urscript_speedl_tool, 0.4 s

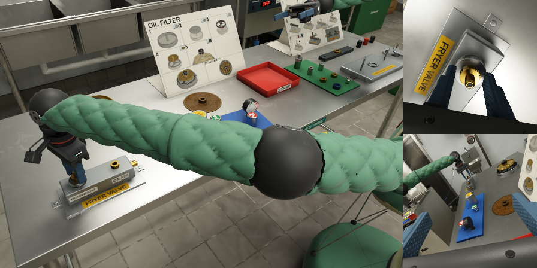R 339 377 1189, -79 7 -61, -56 31 77, 110. L -324 581 546, 0 100 0, -79 0 61, 37. Base. Camera 657, 0 63 78, 100 -1 0

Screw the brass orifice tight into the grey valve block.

speedl(in_tool([0.000, 0.000, 0.000, 0.00, 0.00, 0.00]), a=5) # right
rq_move(0) # right
speedl(in_tool([0.000, -0.001, -0.001, 0.00, 0.00, -2.07]), a=5) # left
rq_move(169) # left
set_base([0.000, 0.000, 0.000])
